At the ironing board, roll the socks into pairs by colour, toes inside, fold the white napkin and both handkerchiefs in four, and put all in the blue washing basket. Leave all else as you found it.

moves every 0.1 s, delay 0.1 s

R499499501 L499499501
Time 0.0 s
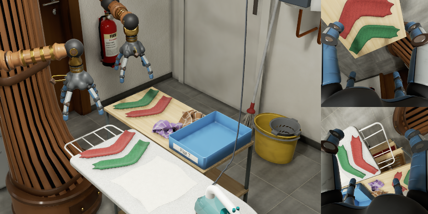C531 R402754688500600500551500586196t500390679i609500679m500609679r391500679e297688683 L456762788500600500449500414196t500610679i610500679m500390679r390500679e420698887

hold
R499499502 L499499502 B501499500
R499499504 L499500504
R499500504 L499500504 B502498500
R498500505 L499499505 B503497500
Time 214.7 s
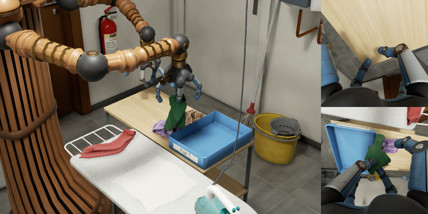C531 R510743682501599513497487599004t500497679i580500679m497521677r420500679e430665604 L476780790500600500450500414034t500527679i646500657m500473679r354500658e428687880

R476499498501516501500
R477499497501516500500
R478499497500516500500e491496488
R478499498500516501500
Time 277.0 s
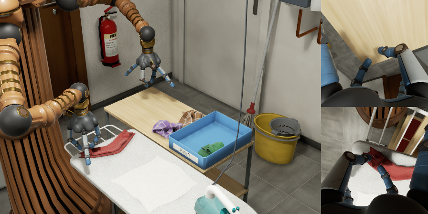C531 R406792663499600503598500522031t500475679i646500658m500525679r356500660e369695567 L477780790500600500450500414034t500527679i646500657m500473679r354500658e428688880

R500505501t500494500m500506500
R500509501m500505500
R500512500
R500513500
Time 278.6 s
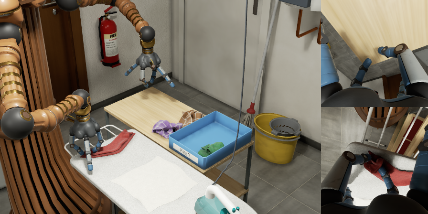C531 R407800664500600503598499522031t500475679i646500658m500526678r357500660e370700569 L477780790500600500450500414034t500527679i646500657m500473679r354500658e428687879

R501502500t500506500m500496501
R501502500t500506500m500502501
Rt500506500
R500502499t500506500
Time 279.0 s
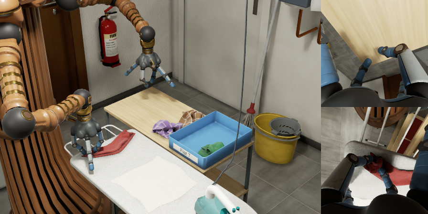C531 R408800664500600503598500522020t500483680i646500658m500522678r357500660e370700570 L477780790500600500450500414034t500527679i646500657m500473679r354500658e428687879

R502501500t500506499
R503501500t500506499
R502501500t500506499
R502501500t500505500m500504502
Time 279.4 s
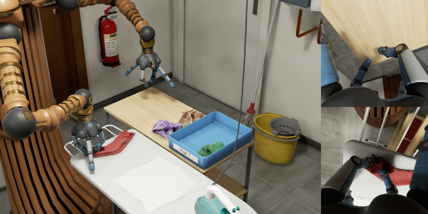C531 R409800664499600503598500522013t500489679i646500658m500522677r357500660e371700570 L476780790500600500450500414034t500527679i646500657m500473679r354500658e428687879

R502501500t500505500
R502501500t500505500
Rt500507501
R500501500t500508498m500497499
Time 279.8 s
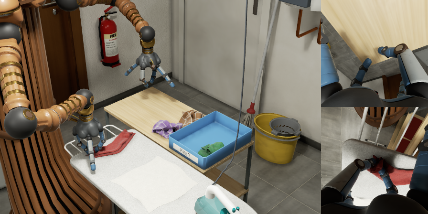C531 R410800664499600503598500522008t500495680i646500658m500522677r357500660e372700570 L476780790500600500450500414034t500527679i646500657m500473679r354500658e428687879

Rt500514490i496500503m500482491r501500500
Rt500521482i493500506m500470482r504500503
Rt500522482i492500507m500469481r507500506
Ri492500506r506500504
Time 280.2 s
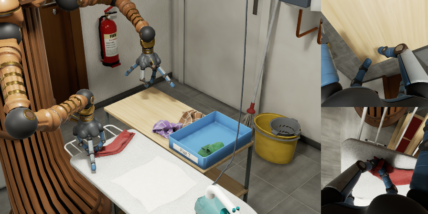C531 R411800665499600503598500522001t500497678i640500663m500518675r364500666e372700571 L477780790500600500450500414034t500527679i646500657m500473679r354500658e428687880

Ri492500506r505500503
Ri492500506r504500503
Ri492500505r508500505
R500498500500500501500i493500505
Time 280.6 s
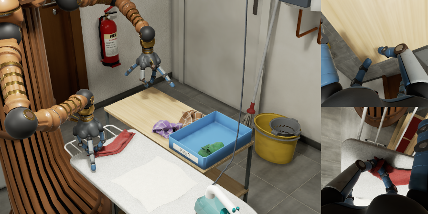C531 R410800665499600503598500522001t500497678i631500670m500518675r370500670e372700571 L476780790500600500450500414034t500527679i646500657m500473679r354500658e428687880

R500495500499500503500i497500502r503500502
R502491500498500505500i497500502r503500501
R504488500498500508500i501500499
R506489501498499511500r502500501
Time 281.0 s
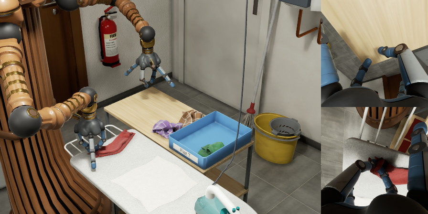C531 R411797665491600501597508522001t500497678i624500674m500517675r377500674e378698572 L477780790500600500450500414034t500527679i646500657m500473679r354500658e428687880

R507491502497499513500r504500502
R508493502496500514500r505500502
R509495502497500515500r504500502
R510497503497499515500r503500501
